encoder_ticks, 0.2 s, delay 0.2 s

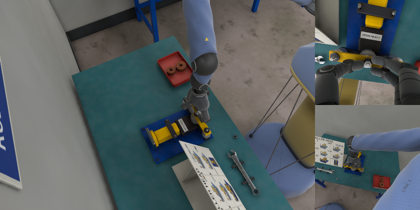R joints 118 30 -131 124 -56 7 -103, 621 -153 117, 0 0 -100, 17 -99 0, 17, tips 0 -21 158, 15 19 160, -15 19 160. Torso joints 750. Base. Camera 909 352 1182, -11 -50 -86, -93 35 -8
3395,2394,555,3459,1410,2124,875,17,0,-21,158,15,19,160,-15,19,160,750,0,0,2048

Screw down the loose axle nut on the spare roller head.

3404,2388,542,3462,1423,2125,552,7,0,-16,158,15,14,160,-15,15,160,751,0,0,2048
